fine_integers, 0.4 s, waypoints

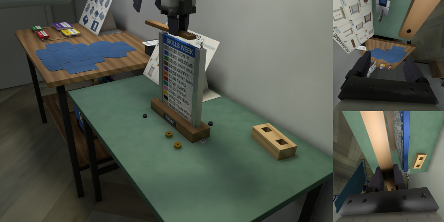R 424 -58 1103, 0 -3 -100, 100 0 0, 25. L 446 175 1139, 0 43 -90, -100 0 0, 80. Camera -94 -813 1337, 46 73 -50, 85 -53 1
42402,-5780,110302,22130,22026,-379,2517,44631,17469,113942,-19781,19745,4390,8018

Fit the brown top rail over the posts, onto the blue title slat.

42849,-5810,111102,22119,22026,-374,20,44567,17464,113897,-19846,19814,4314,8018
